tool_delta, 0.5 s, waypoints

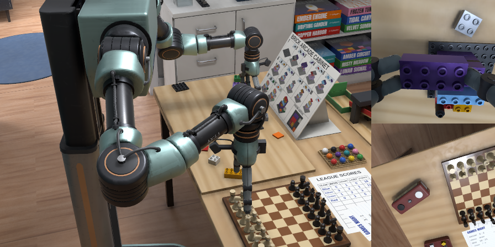R 114 782 930, 0 100 0, 0 0 100, 126, tips 0 -75 146, 12 74 147, -12 74 147. L 228 986 1760, 0 100 1, 31 0 -95, 57, tips 0 38 139, 12 -37 139, -12 -37 138. Base. Camera 1107, -2 54 84, 100 3 0

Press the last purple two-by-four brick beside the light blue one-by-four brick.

R500499500 L475539496500499499486t500479494i500516496m500516496 B500500500
